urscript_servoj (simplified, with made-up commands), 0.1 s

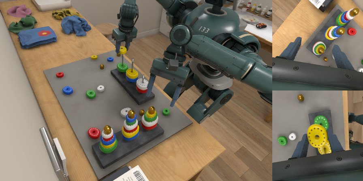R joints 128 21 -118 99 -64 84 141, 443 -112 193, 5 -20 -98, -97 -25 0, 44. L joints 121 59 -98 113 -92 102 90, 452 307 256, 31 26 -91, 64 -77 1, 77. Torso joints 318. Base. Camera 716 672 700, -31 -65 -69, -93 37 6
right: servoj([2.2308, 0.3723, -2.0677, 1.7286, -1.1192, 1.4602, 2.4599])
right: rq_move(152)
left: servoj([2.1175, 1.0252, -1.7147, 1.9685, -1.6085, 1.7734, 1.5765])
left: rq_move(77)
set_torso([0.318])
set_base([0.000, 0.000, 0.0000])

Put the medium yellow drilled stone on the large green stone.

right: servoj([2.2364, 0.4022, -2.0774, 1.7786, -1.1314, 1.4470, 2.4761])
right: rq_move(175)
set_base([0.000, 0.000, -0.0001])
